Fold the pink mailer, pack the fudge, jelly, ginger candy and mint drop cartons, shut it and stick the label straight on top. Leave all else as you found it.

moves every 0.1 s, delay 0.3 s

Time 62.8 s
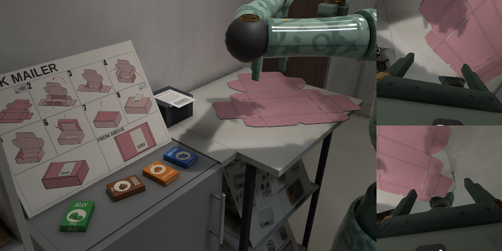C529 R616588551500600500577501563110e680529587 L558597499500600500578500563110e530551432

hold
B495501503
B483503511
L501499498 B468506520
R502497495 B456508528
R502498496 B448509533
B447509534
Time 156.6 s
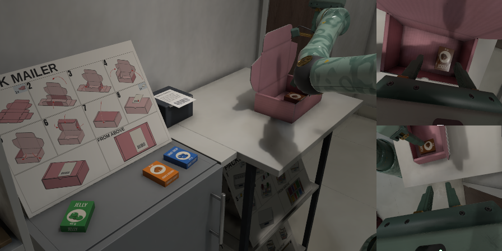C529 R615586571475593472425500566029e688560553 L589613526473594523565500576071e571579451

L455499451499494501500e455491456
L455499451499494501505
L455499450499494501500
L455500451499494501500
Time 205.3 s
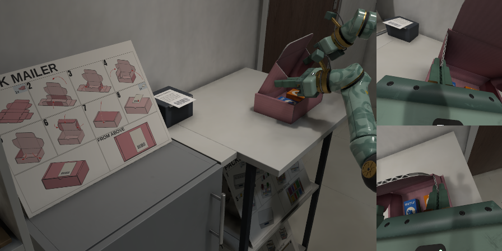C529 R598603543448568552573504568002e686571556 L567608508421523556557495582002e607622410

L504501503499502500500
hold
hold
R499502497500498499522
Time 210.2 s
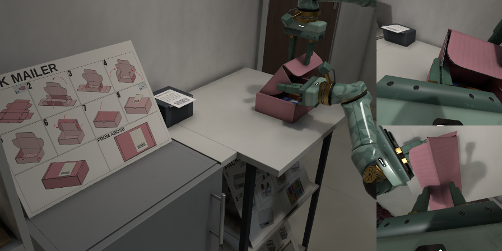C529 R586596522498600502428497569038e657549537 L569610508421511560560495580002e605621405

hold
hold
R500504500499500500500
hold
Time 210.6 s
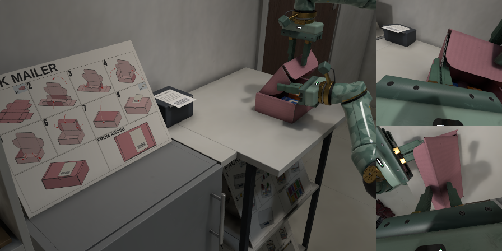C529 R585597522500600501427500569034e656550535 L569610508421511560560495580002e605621405

hold
L500500500499501499522
L502500497
R500504501 L518497484
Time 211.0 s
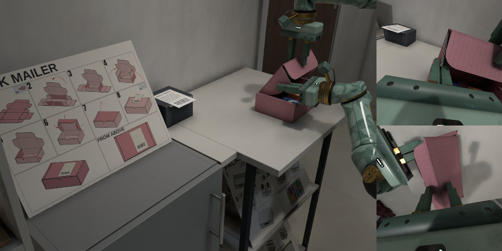C529 R585597522500600500427500569034e656550536 L569610508421511560560495580002e605621405

L529495470e515508477
L511493467499500500500e502502472
R500504500501500500497 L483493471498500501500e485493470
R503507498505500504500 L466493476494503504500e471484471
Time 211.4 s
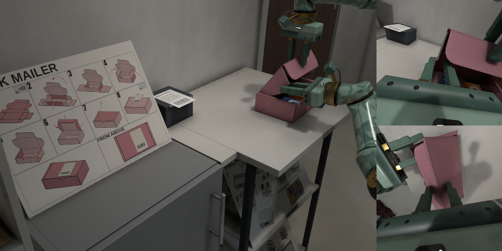C529 R585597522500600500427500569034e656550536 L574609504422512561561495579024e607622403

R507512494510500510497 L462492481489505506500e463478472
R510517491514500515500 L464493486485507508500e461473476
R511520490516500517497 L466494490483508509500e463470480
R511522490517500518500 L469496493483508509500e466469484
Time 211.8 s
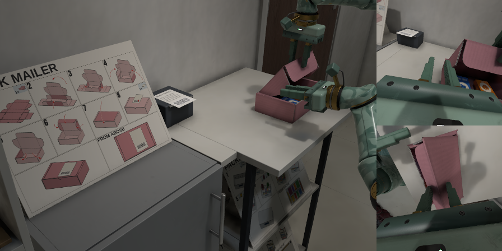C529 R586598522495600505427493568031e657551537 L567606492423514562563503577024e602620390

R510522491517500518497 L471497496483508509500e469468488
R508522492516500518500 L473498498482508508500
R507521493513499515515 L474499498482508508500
R509514491502499503500 L475499498483508509500
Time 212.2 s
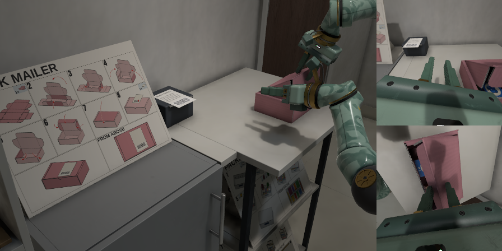C529 R590606518471591529434459563028e664556545 L553604488428520567569529566024e587608381

R511508489491500490521 L475499499483508509500
R509504492484500482500 L475499499483508508500
R506503495481500479503e497499497 L475499498482508508500
R504504497482500481500e496503496 L475498498482509509500
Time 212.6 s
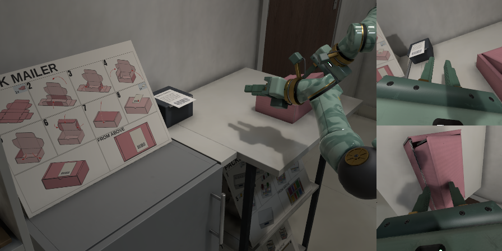C529 R593613515459583538440444557051e666561546 L542604488433528569571553547024e576595378

R503506497484500484500 L475498498483509509500
R502509498487500487500 L475499498483508508500
R501511499491500490500 L475499498482508508500
R501511499494500493500 L475499498482508509500
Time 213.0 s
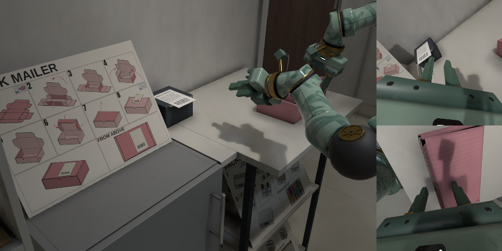C529 R596615512484598515429478567054e665561545 L531603487438538568567571522024e570584377

R501508500496500495500 L475498498483509509500
R500498500 L474498498483509509500
R497485502499500499476 L474498498483508509500
R478469512499500499500 L476498498483508509500
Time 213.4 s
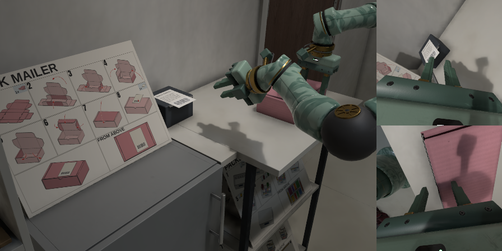C529 R596618512497600503427496569054e663562543 L520603486440547564558581494024e566576379

R460459521 L477498497484508508500
R467470516500500499500 L484499498489505505500
R487488506
L501499500
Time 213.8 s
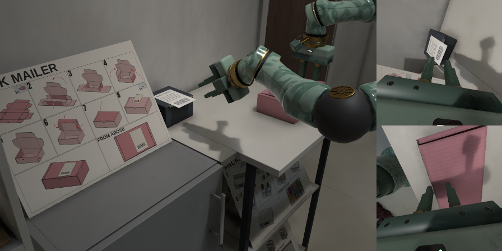C529 R590609515499600500427499569030e661559541 L509603486441555559545583467024e563570383

R501499501
hold
hold
hold
